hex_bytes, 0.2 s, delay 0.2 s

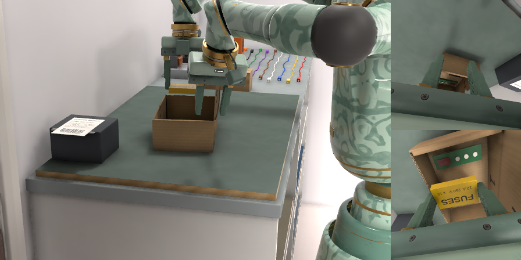R -28 344 1406, -2 99 -16, 100 1 -9, 69. L 34 326 1135, -10 93 34, -99 -7 -11, 40. Base. Camera 478, 0 31 95, 100 -1 0

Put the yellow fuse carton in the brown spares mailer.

8398089FF80080080068B800800800800800800A2F800800800
